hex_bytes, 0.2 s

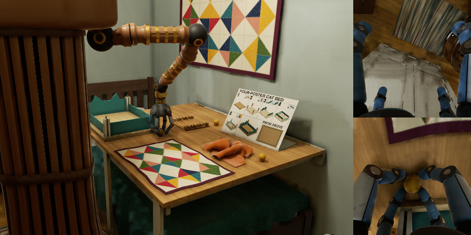R -86 613 1745, 0 100 0, -95 0 31, 46, tips 0 -33 179, 32 0 178, 0 32 178, -33 0 179. L -1023 605 1888, 0 100 0, 98 0 20, 195, tips 0 110 179, 110 0 179, 0 -110 179, -110 0 179. Base. Camera 645, 0 29 96, 100 -2 0

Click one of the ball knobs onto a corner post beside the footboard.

7FE7FC819800800800C3A800800800800800800800800800800800800800800800800800800000800800800800800800800800800800800800800800800
